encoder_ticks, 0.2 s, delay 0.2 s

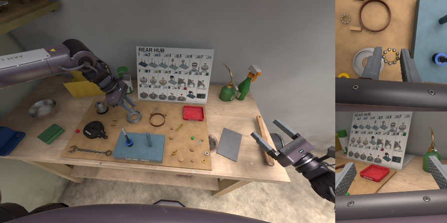R joints 104 125 -142 124 12 32 -123, 418 -336 207, 85 52 0, 52 -85 0, 110. L joints 109 54 -115 96 -60 28 -133, 514 197 168, 0 -44 -90, -100 0 0, 27. Torso joints 802. Base. Camera 130 5 628, 63 5 -78, 8 -100 0
3230,3468,434,3458,2187,2409,644,110,3284,2663,741,3145,1365,2369,540,27,802,0,0,2048

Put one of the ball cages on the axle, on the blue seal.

3230,3467,433,3457,2188,2408,644,110,3406,2730,734,3284,1244,2455,411,25,803,0,0,2048
